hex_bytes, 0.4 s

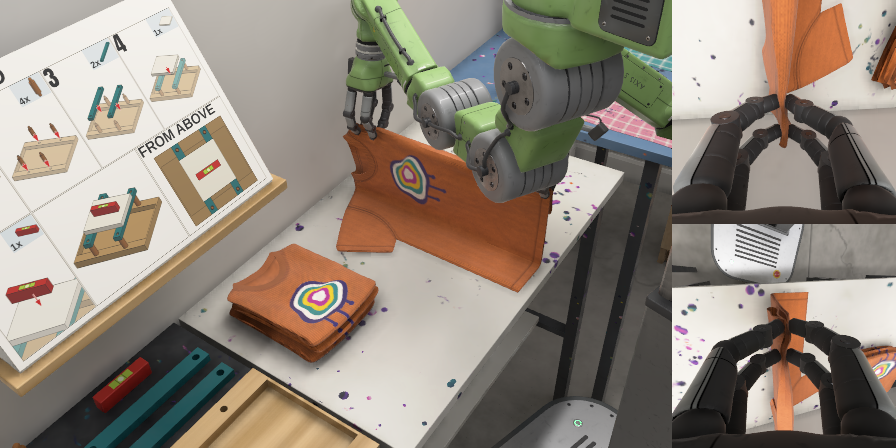R 288 770 1011, -15 97 -20, -59 -25 -77, 1, tips 18 -6 146, 18 11 147, -18 7 147, -18 -10 146. L 0 768 1231, -10 99 -13, -60 -16 -78, 0, tips 19 6 148, 18 -10 148, -18 -8 147, -18 9 148. Base. Camera 1735, -5 63 77, 100 8 0

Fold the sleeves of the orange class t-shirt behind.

7FE8147F77EB7FC7FEFFF80080080080080080080080080080080080080D8117EF7FA7F480CFFF800800800800800800800800800800800800800800800
